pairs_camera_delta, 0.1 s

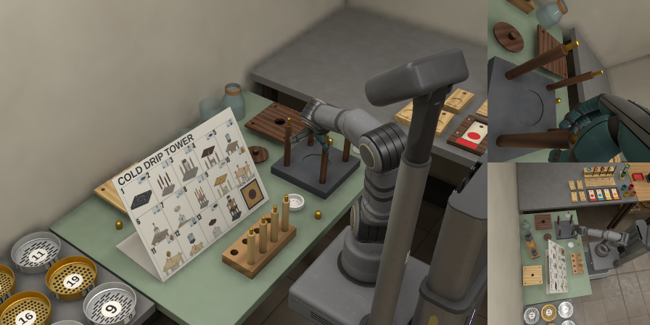R 232 -49 1745, 35 72 60, -2 -63 77, 26, tips 12 20 104, 20 58 105, 5 59 105. Base. Camera 1237, -1 -77 -63

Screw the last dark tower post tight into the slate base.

position x=-1 y=+1 z=+0 rotation rx=+0.8 ry=+0.8 rz=-10.9 thumb thumb_x=+0 thumb_y=+0 thumb_z=+0 index index_x=+0 index_y=-1 index_z=+0 middle middle_x=+0 middle_y=+0 middle_z=+0 | base forward=+0 left=+0 turn_left=+0.0
